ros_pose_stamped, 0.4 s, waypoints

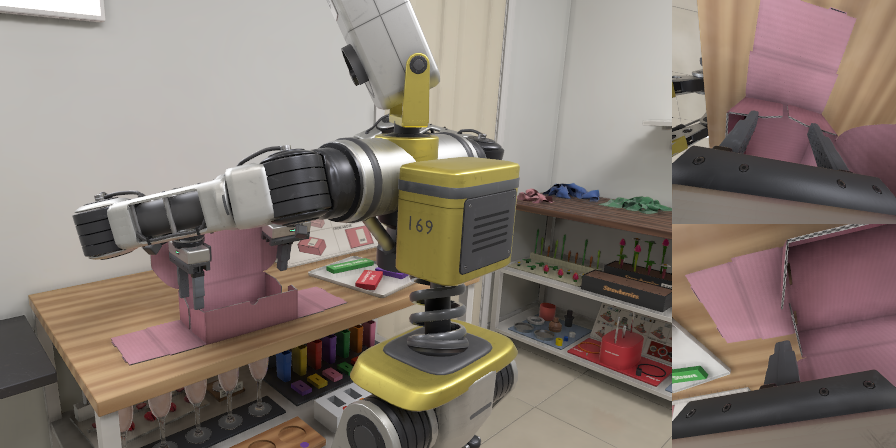R 481 -70 100, 22 -1 -98, 5 100 0, 0. L 470 181 82, 0 0 -100, 100 -8 0, 70. Base. Camera -508 647 505, 72 -65 -24, -67 -74 1
right_pose: {position: {x: 0.4812, y: -0.0696, z: 0.1000}, orientation: {x: 0.022, y: 0.994, z: -0.002, w: 0.110}}
right_gripper: {position: 0.0000}
left_pose: {position: {x: 0.4696, y: 0.1811, z: 0.0822}, orientation: {x: 0.734, y: 0.679, z: 0.001, w: 0.000}}
left_gripper: {position: 0.0698}
base: {forward: 0.0000, left: 0.0000, turn_left: 0.000}

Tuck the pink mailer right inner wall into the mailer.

right_pose: {position: {x: 0.4542, y: -0.1525, z: 0.0718}, orientation: {x: 0.012, y: 0.999, z: -0.002, w: 0.048}}
left_pose: {position: {x: 0.4669, y: 0.1820, z: 0.0752}, orientation: {x: 0.734, y: 0.679, z: 0.000, w: 0.000}}
left_gripper: {position: 0.0758}
base: {forward: -0.0001, left: 0.0000, turn_left: 0.000}
